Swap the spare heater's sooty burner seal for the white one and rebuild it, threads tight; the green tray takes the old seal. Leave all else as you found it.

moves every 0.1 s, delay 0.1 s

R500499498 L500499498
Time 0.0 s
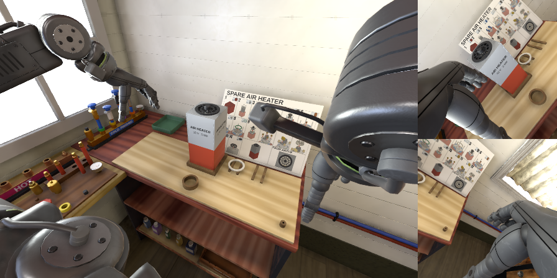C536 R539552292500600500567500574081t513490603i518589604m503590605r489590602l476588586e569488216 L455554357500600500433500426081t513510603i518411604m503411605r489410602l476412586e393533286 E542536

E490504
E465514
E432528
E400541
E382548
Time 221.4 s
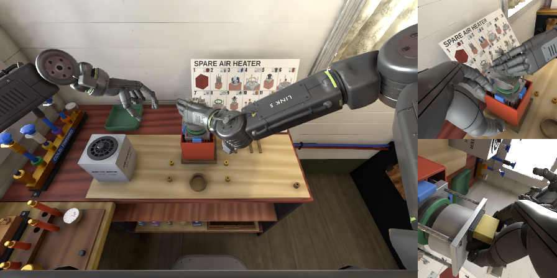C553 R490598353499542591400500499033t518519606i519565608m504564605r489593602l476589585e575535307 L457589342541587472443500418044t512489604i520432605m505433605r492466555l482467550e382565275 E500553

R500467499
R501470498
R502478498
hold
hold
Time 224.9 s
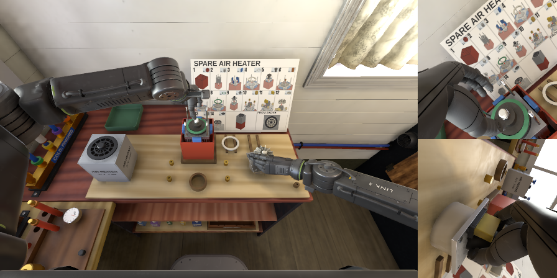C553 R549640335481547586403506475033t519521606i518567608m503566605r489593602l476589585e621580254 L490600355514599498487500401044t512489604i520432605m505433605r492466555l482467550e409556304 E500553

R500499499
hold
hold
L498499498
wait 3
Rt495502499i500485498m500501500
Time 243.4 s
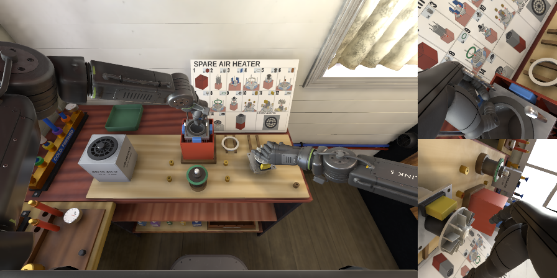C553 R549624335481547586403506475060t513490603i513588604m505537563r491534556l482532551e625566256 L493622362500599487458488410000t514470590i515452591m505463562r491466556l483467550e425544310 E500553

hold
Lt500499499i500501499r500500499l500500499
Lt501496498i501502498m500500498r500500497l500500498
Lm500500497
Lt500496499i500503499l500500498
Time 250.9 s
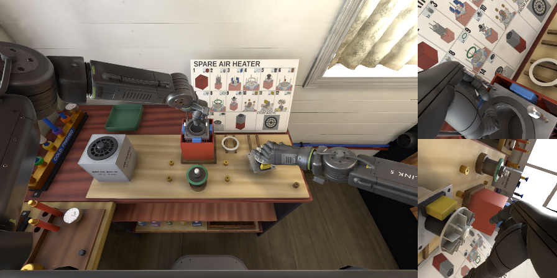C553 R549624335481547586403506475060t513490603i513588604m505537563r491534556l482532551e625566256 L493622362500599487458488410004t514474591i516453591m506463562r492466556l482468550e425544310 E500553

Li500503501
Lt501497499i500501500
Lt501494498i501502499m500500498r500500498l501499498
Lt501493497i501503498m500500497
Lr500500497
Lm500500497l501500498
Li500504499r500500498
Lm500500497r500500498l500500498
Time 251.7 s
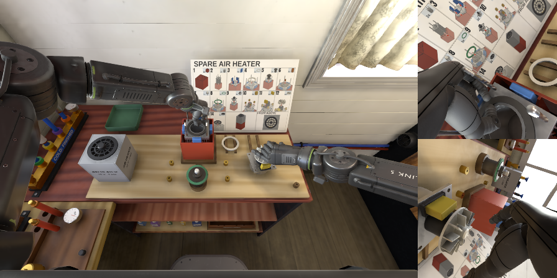C553 R549624335481547586403506475060t513490603i513588604m505537563r491534556l482532551e625566256 L493622362500599487459488410002t515473590i516455590m506463558r492466553l483467547e425544310 E500553

hold
Lm500500497r500500498l500500498
L498500499
L498498499m500500498r500500498l500500498
L498494499
L499490499
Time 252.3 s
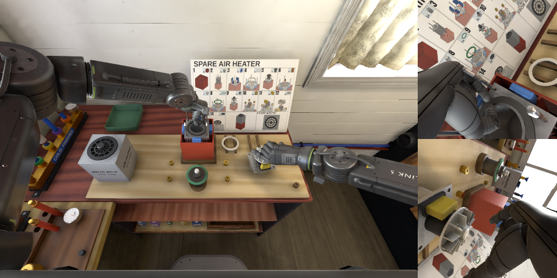C553 R548624335481547586403506475060t513490603i513588604m505537563r491534556l482532551e624566256 L493622362500599486458488410002t515473591i516455591m506463554r492467550l482467544e425543310 E500553

L499487498t500493498i501505498m500499499r500499499l500499499
L499485497
L498484497t500497500
L498483497t500497499i500503499r499499499l500499500
L498482497t500497499
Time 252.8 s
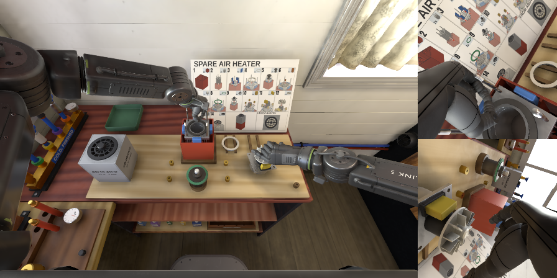C553 R549624335481547586403506475060t513490603i513588604m505537563r491534556l482532551e625566256 L492616362500599487458488410000t515468589i516458590m506462553r492466548l482466543e424541309 E500553

L498481496t501496499i501504498
L498485497r500499499
Li501504498l500500499
Lt500499500i500502499m500500501r500499500l500500501
Lm500501502r500500502l501501502
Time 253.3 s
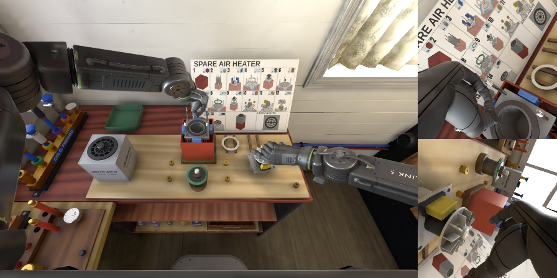C553 R549624335481547586403506475060t513490603i513588604m505537563r491534556l482532551e625566256 L492611361500599487458488410000t515467590i517458591m506462553r491464547l482465543e422538308 E500553

Lt500498500m500501503
Lt500498499r500501502l501501502
Lm500500502
Lr500500501l500500501
Lr500500501
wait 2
Lm500500501
Lt500499499
Li500501499
hold
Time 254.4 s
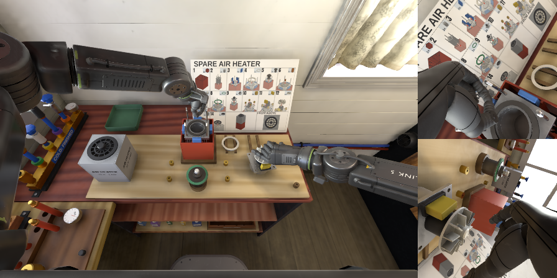C553 R549624335481547586403506475060t513490603i513588604m505537563r491534556l482532551e625566256 L492611361500599486458488410000t515468590i516458591m506463557r492465551l482466546e422538308 E500553

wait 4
Lt500498500i500502499
hold
L500502500503500499500t500499500i500500499m500500501r500500501l500500501
L501505502506501498500t500503500i499495500m500501503r500500502l500501502
L501506502506501498500t500506501i499490501m499500504l500501503
Lt500506501i499491501m499500504r500500502l501501503
Lm500500502
Lt500502500m500500501r500500502
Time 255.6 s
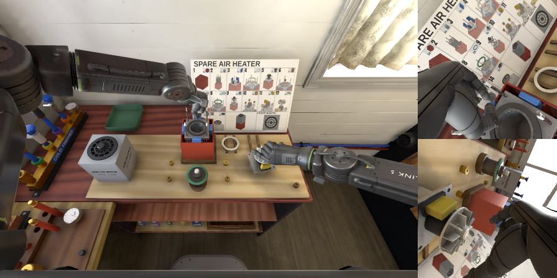C553 R549624335481547586403506475060t513490603i513588604m505537563r491534556l482532551e625566256 L493613362502600492457493410003t514472591i515450592m505463561r492465553l482467549e421539308 E500553

Ll500500501
hold
Lr500501501
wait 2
L499508498498500501500
L499516498496500501500
L500522498495500502500
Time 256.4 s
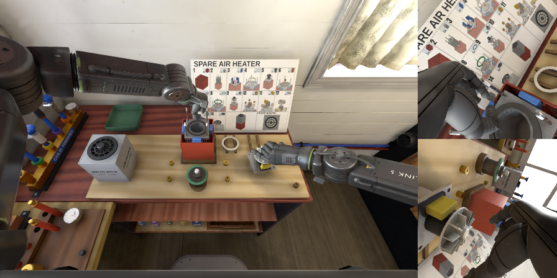C553 R549624335481547586403506475060t513490603i513588604m505537563r491534556l482532551e625566256 L493614362501600491458493410006t514474591i515448592m505464562r492466555l482467550e422539308 E500553

L500521498
L499518498
L499514498
hold
hold
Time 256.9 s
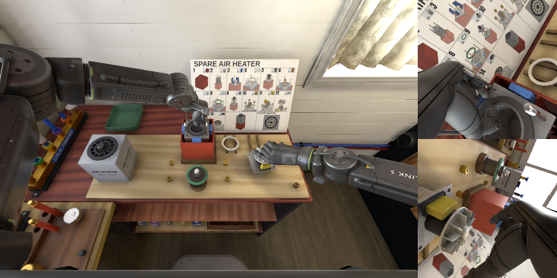C553 R549624335481547586403506475060t513490603i513588604m505537563r491534556l482532551e625566256 L493621362500599487458489410006t514474591i515448591m505464562r492466555l482467550e424544309 E500553

hold
Li499499501
hold
Li499498502
hold
Lt500496500i500503502
Lt500495500i500504501
hold
Lt500501500i500504501
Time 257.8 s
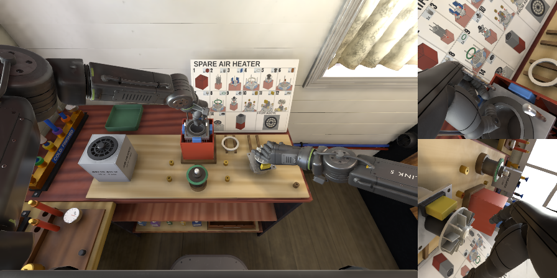C553 R549624335481547586403506475060t513490603i513588604m505537563r491534556l482532551e625566256 L493622362500599488458489410002t514472591i515451591m505464562r492466555l482467550e424545310 E500553

Li500504501
Li500504501
Lt500498499i500499500
Lt500495498i500501499m500500499r500500499l500500499
Lt501492497i501503498m500500497r500500497l501500498
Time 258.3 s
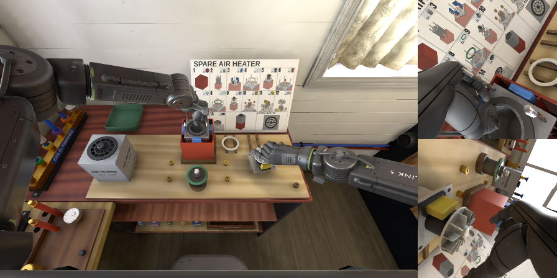C553 R548624335481547586403506475060t513490603i513588604m505537563r491534556l482532551e625566256 L493622362500599488458489410001t514473591i516454591m505464562r492466555l482467550e424545310 E500553

Lt501492497i501505498
Lm500500497l501500498
Lm500500497r500500498l501500498
Lr500500498
Lm500500497r500500498l500500498
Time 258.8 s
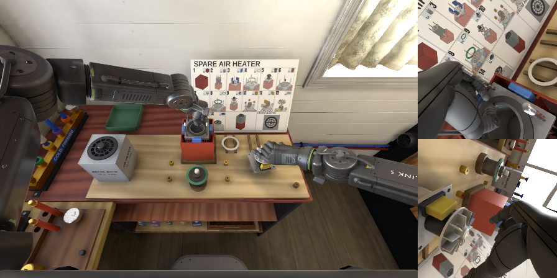C553 R549624335481547586403506475060t513490603i513588604m505537563r491534556l482532551e625566256 L493622362500599488458489410001t514472591i516454591m505463558r492466552l483467547e424545310 E500553

hold
Lm500500498r500500498l500500498
Lm500500498r500500498
L499499498
L499497498
L499493498t501493496m500499499r500499499l500499499e502493500
L499489498
L499485498t501492496i501507496m500499499
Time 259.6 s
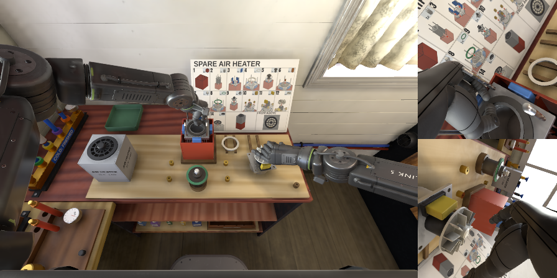C553 R549624335481547586403506475060t513490603i513588604m505537563r491534556l482532551e625566256 L493621361500599487458488410000t514471591i516453591m505463554r492466549l482467544e424544309 E500553

L498484497i501506497r499499499l500499499
L498484497
L498483497t499502502i499499502m500501504r500500503l500500503
L498481497t500498502i500501502m500501510r500501508l500501507
L498479497i500501501
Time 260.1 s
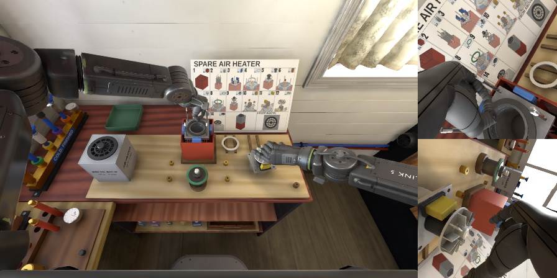C553 R549624335481547586403506475060t513490603i513588604m505537563r491534556l482532551e625566256 L493615361500599487458489410000t515467589i516457590m505463553r491465548l482466544e423540309 E500553

L498478497t500496501
L499481497t500498499i500503498r500500501
Lt500498498i501504498m500500498r500500498l501500498
Lt500498498
Lm500500497r500500497
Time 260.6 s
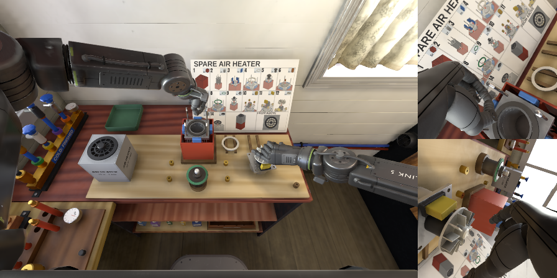C553 R549624335481547586403506475060t513490603i513588604m505537563r491534556l482532551e625566256 L492608360500599488458489410000t515466591i516457592m505463562r492466555l482467550e421536307 E500553

Lm500500497l500500498
Lr500499498
hold
Lm500500499
hold
hold
Ll500499499
Li500502498
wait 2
Lt500498499
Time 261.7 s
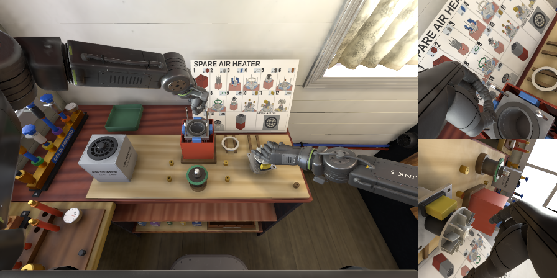C553 R549624335481547586403506475060t513490603i513588604m505537563r491534556l482532551e625566256 L492608360500599487458488410000t515466590i516457591m505463557r492465551l482466546e421536307 E500553

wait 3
Lt501499499
hold
hold
L500505500502500499500t500499499i500501499
L500510502503500499500t500503500i500496500m500500502r500500501l500500501
L500514503504500498500t500507500i499491500m500500504r500500502l500500502
L500513503504500498500t500508501i499490501m500500504r500500503l501502503
L500509501m500500503r500500502
Lt500503500r500500502l500501502
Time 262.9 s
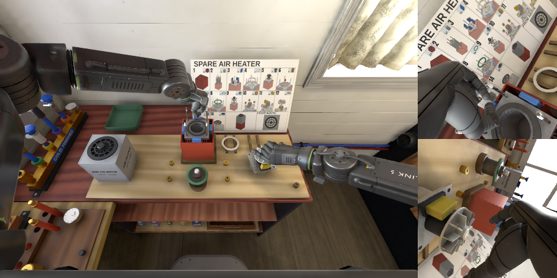C553 R549624335481547586403506475060t513490603i513588604m505537563r491534556l482532551e625566256 L493611361501600491457492410003t515472590i515450591m505464561r492465553l482466548e421539308 E500553

Ll500500501
Lt500499500i500501500r500501501
hold
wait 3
L499508499498500501500
L499517500496500502500
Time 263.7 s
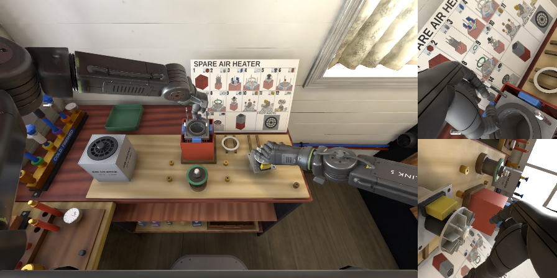C553 R549624335481547586403506475060t513490603i513588604m505537563r491534556l482532551e625566256 L493613362502600492457494410006t515474591i515448592m505464562r492466555l482467550e421540308 E500553

L499522500496500502500
L499522499497500502500
L499518499498500501500
L499514498e505506502
L499508498
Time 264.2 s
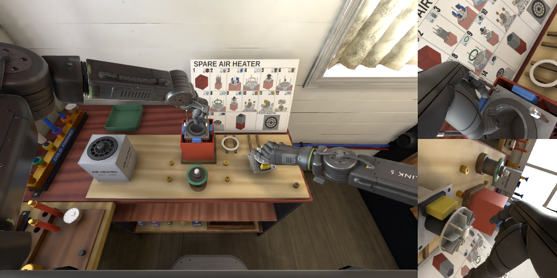C553 R549624335481547586403506475060t513490603i513588604m505537563r491534556l482532551e625566256 L493620362500599487458488410005t515474591i515448592m505464562r492466555l482467550e423544309 E500553

L499504498
L499503498
Lt500501500i500499501
Li499499501
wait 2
Lt500498500i500502501
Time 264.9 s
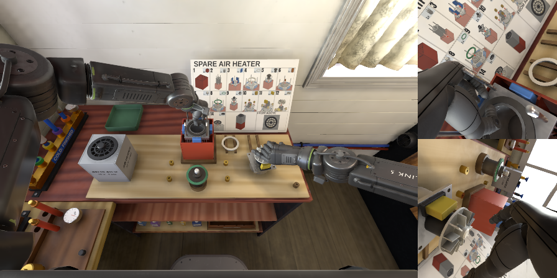C553 R549624335481547586403506475060t513490603i513588604m505537563r491534556l482532551e625566256 L493622362500599487458488410006t515474590i515448591m505464562r492466555l482467550e424544310 E500553

Lt500496500i500503501
hold
Lt500496500i500504501
Lt500502500
Li500504501
Li500504501
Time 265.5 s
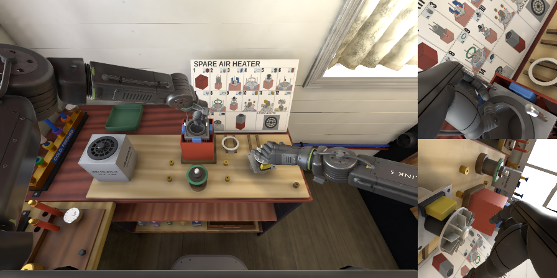C553 R549624335481547586403506475060t513490603i513588604m505537563r491534556l482532551e625566257 L493622362500599487458488410000t515471590i516453591m505464562r492466555l482467550e424544310 E500553

Lt500502501
Lt500499500i500499500
Lt500496499i500501499m500500499r500500499l500499499
Lt501494498i501503498m500500497r500500497l501500498
hold
Lm500500497l501500498
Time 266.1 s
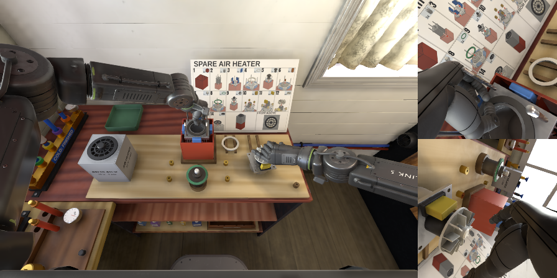C553 R549624335481547586403506475060t513490603i513588604m505537563r491534556l482532551e625566256 L493622362500599487458488410000t515471589i516455590m506463561r492466554l482467549e424544310 E500553

Lt500495499m500500497r500500498l501500498
Lr500500498
Lm500500497r500500498l500500498
hold
L499500498i500505498m500500498r500500498l500500498
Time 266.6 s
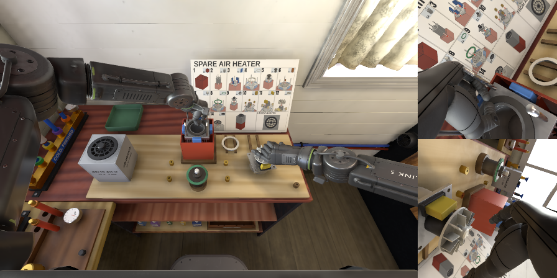C553 R549624335481547586403506475060t513490603i513588604m505537563r491534556l482532551e625566256 L493622362500599487458488410000t515470590i516454591m506463556r492466551l483467546e424544310 E500553

L499497498m500500498r500500498
L499494498
L499490498
L499487498t501495498i502507497m500499499r500499499l500499499
L499485498
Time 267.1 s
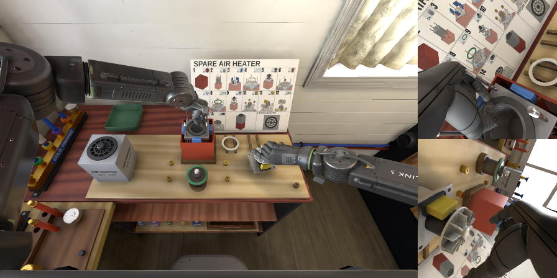C553 R549624335481547586403506475060t513490603i513588604m505537563r491534556l482532551e625566256 L493620361499599487458488410000t515470590i516454591m506463554r492467549l482467544e424543309 E500553

L498484497t501496498i501504498m500499499
L498483497t500495499i499503499r499499499l500499500
L498481497
L498480497t500495498i500504498l500499500
L498479497t501495498r500499499l500499499
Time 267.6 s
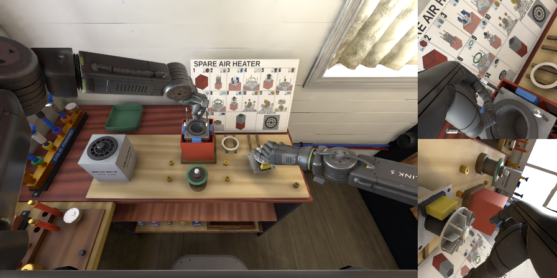C553 R549624335481547586403506475060t513490603i513588604m505537563r491534556l482532551e625566256 L492613361499599487458488410000t515467590i516458591m506462553r491465547l482465543e422540309 E500553

L498483497
Lt500498499i500503499r500499499
Li500502499m500500501r500500501l500501501
Lt500499499i500501499m500501503r500500502l501501502
Lr500501503l501501503
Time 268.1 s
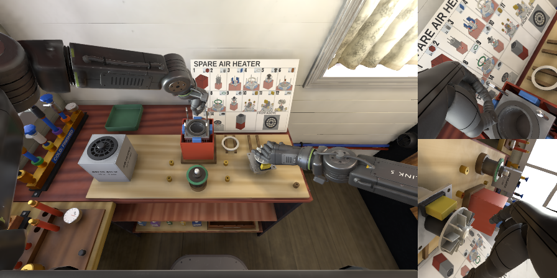C553 R549624335481547586403506475060t513490603i513588604m505537563r491534556l482532551e625566256 L492609361499599487458488410000t514467590i516458591m506462553r492464547l482465543e421538308 E500553

Lm500501503
Lr500500502
Lr500500501
hold
Lm500500501
hold
hold
hold
Li500502500
hold
hold
Lt501498500
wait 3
L499500499
L500504500502500499500t500499499i500501499r500500501l500500501
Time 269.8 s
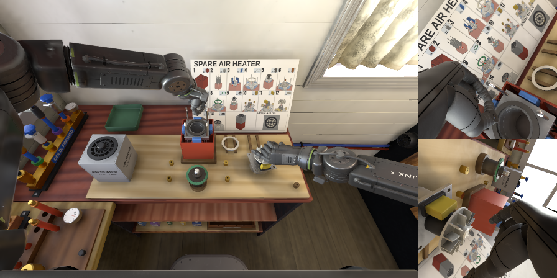C553 R549624335481547586403506475060t513490603i513588604m505537563r491534556l482532551e625566256 L492609361499599487458488410000t515467590i516458592m506464557r492465550l482466546e421538308 E500553

L500508501503500498500t500502500i500496500m500500502r500501502l501501502
L501510502504500498500t500506500i499491500m500501503r500502503l500501503
L500510502504500498500t500507500i499490500m500501503r500501503l500501503
L500507501t500505500m499499504r500501502l500501502
Lr500500502
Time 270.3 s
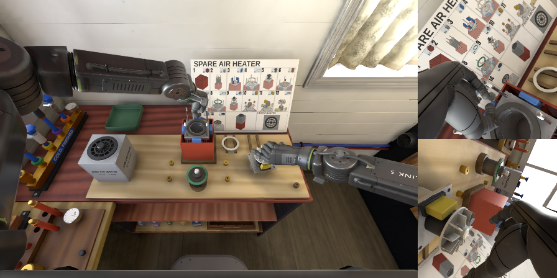C553 R549624335481547586403506475060t513490603i513588604m505537563r491534556l482532551e625566256 L493612362502600491457492410003t515473590i515449591m506465560r492467554l482467549e421540308 E500553

Ll500500501
hold
hold
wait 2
R499486499t500501501i500499500
R497474500499501500500
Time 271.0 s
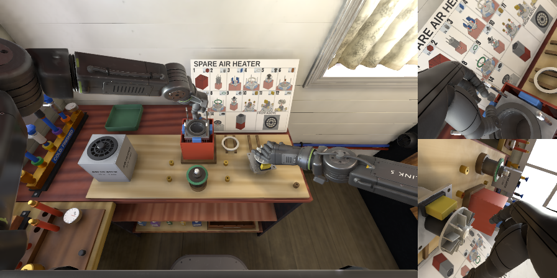C553 R549624335481547586403506475060t513490603i513588604m505537563r491534556l482532551e625566256 L493613362502600492457493410007t515474590i515447592m505463562r492467555l482467550e421540308 E500553

R493470503496504502500
R490476507491507503500i500503499
R487483510487510504500
R485490515483515505500 L499500499
R483495518478519506500
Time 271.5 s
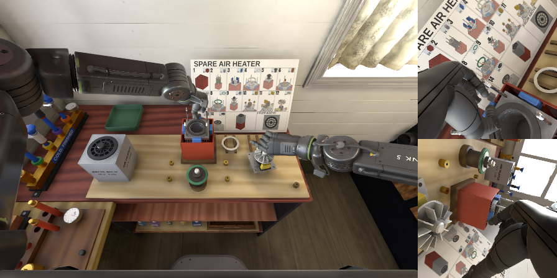C553 R545615337485555582402500482057t513491604i513585605m505537563r491534556l482532551e624555263 L493613362502600492457493410007t515474590i515447592m505463562r492467555l482467550e421540308 E500553

R480499521475522507500
R478500522474523507500
R476500523473523508500
R476500523473523508500
R476500523473523508500
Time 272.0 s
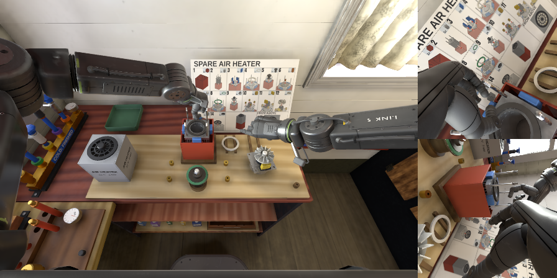C553 R538616345500580560402489514058t513491604i513586605m505537563r491534556l482532551e612539282 L493613362502600492457493410007t515474590i515447592m505463562r492467555l482467550e421540308 E500553

R476501523473524508500
R477501523474523508500
R477502522475522508500e452482528
R480501520478520507500e459489522
R483500517481517506500e467495517
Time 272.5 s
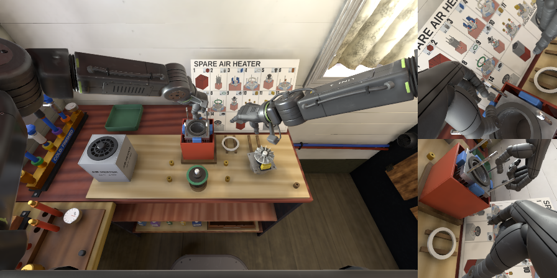C553 R529618354504596526413490548058t513491604i513586605m505537563r491534556l482532551e593527296 L493613362502600492457493410007t515474590i515447592m505463562r492467555l482467550e421540308 E500553

R486500515484515506500e474501514
R486500514485514506500e484509511
R486501513485514506500e495522510
R487501510486512505500e503529508
R491501506490508504500
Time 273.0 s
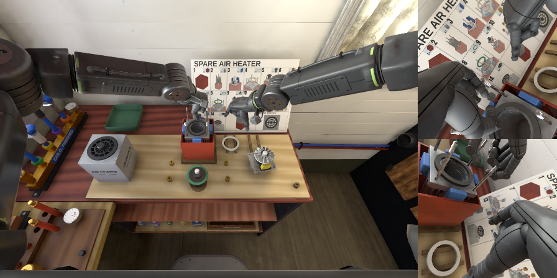C553 R523618360499600503426497567058t513491604i513586605m505537563r491534556l482532551e583528302 L493613362502600492457493410007t515474590i515447592m505463562r492467555l482467550e421540308 E500553

hold
hold
hold
R499499498
hold
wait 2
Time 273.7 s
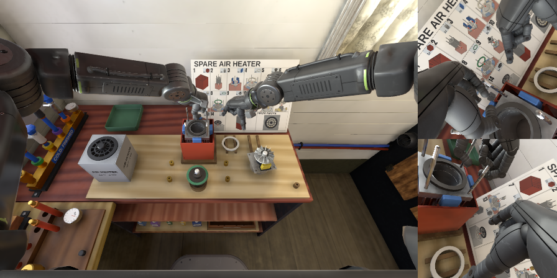C553 R521619361496600496429500571058t513491604i513586605m505537563r491534556l482532551e585534303 L493613362502600492457493410007t515474590i515447592m505463562r492467555l482467550e421540308 E500553

R500499498
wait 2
L500508499499500501500
L500516499498500501500
L500521499
L500521498498500501500
L500517498
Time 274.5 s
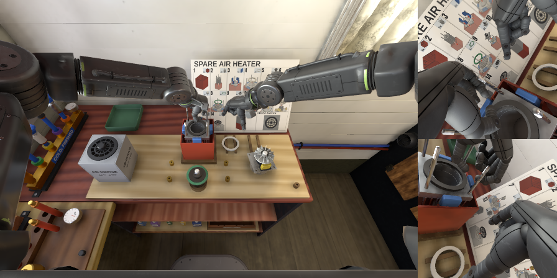C553 R521618361496600496429500571058t513491604i513586605m505537563r491534556l482532551e585534303 L493617362501599490458491410007t515474590i515447592m505463562r492467555l482467550e422543308 E500553

L500514498
hold
L500504499
hold
hold
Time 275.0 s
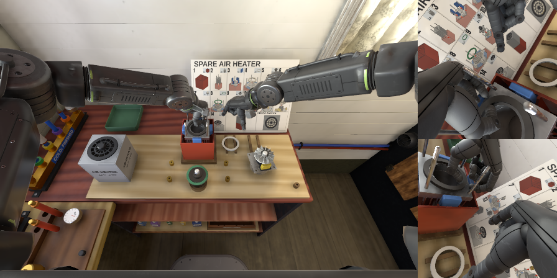C553 R521618361496600496429500571058t513491604i513586605m505537563r491534556l482532551e585534303 L493622362501599489458490410006t515474590i515447591m505463562r492467555l482467550e423546309 E500553

Lt500497500i500502501
Lt500495500i500504501
Lt500500501
Li500504501
Lt500501499i500504501
Li500504501
R499499498 Li500504501
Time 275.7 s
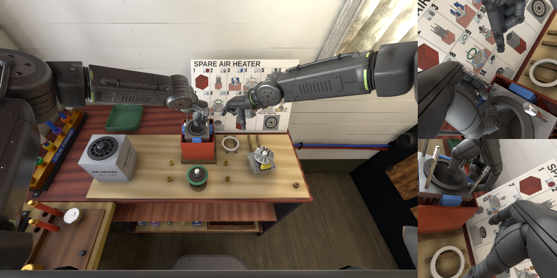C553 R521618361496600496429500571058t513491604i513586605m505537563r491534556l482532551e585534303 L493622362501599489458491410004t514474591i515452591m505463562r492467555l482467550e423546309 E500553

Li500504501
Lt500498499i500501500
Lt500495498i500502498m500500499r500499499l500500499
Lt501493498i501503498m500500497r500500497l501500498
hold
Lm500500497r500500498l501500498
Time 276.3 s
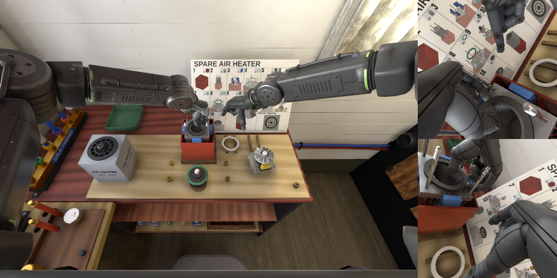C553 R521618361496600496429500571058t513491604i513586605m505537563r491534556l482532551e585534303 L493622362501599489458490410002t515473590i516455591m505463561r492466554l482467549e423546309 E500553

Lm500500497r500500498l501500498
Lr500500498
Lm500500497r500500498l500500498
hold
Lm500500498r500500498l500500498
Lm500500498r500500498
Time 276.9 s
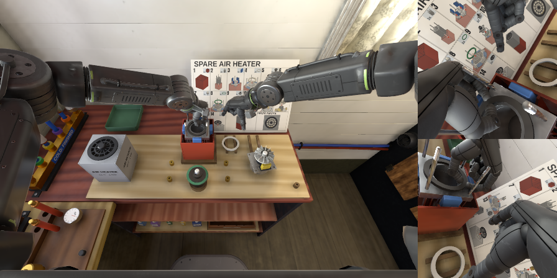C553 R521618361496600496429500571058t513491604i513586605m505537563r491534556l482532551e585534303 L493622362501599489458490410001t515473591i516455591m505463556r492467550l482467546e423546309 E500553

hold
Lm500500498r500499499l500499499
L500500499
L499499499
L499497499t500494497m500499499r499499499l500499499
L499494499
L500491498e502493500
L500489498t500493497i500505498r500499499l500499499
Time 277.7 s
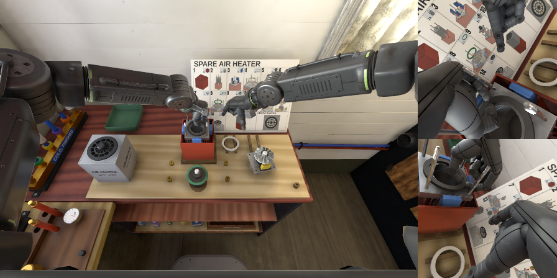C553 R521618361496600496429500571058t513491604i513586605m505537563r491534556l482532551e585534303 L493621361500599489458490410000t515471590i516455591m505462553r491465548l482466543e423545309 E500553

L500488497t500495499
L499488497r500499499
L499487497i501505497
L498485497
L499483497
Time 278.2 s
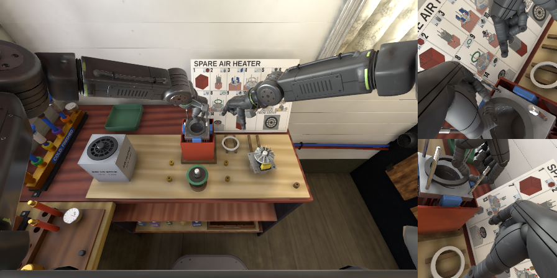C553 R521618361496600496429500571058t513491604i513586605m505537563r491534556l482532551e585533303 L493616361501599489458490410000t514470590i516455592m505462552r492464547l482465542e422542308 E500553

L499481497
L499480497
L499479497t501496498i501504498
L499483498m500500501r500500501l500500501
L499489498
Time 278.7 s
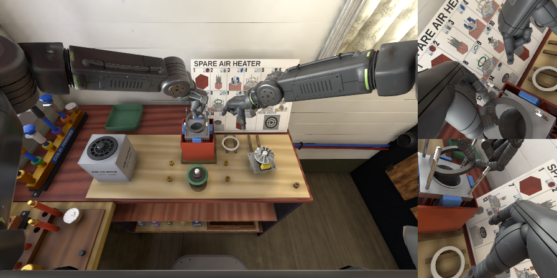C553 R521618361496600496429500571058t513491604i513586605m505537563r491534556l482532551e585533303 L492609360501599489458490410000t514470591i516456591m505462552r492464547l482465542e421538307 E500553

Lt500497498i500503499
Lt500498498i500502499m500501502r500500502l501501501
Lm500501503l501501502
Lr500501502
hold
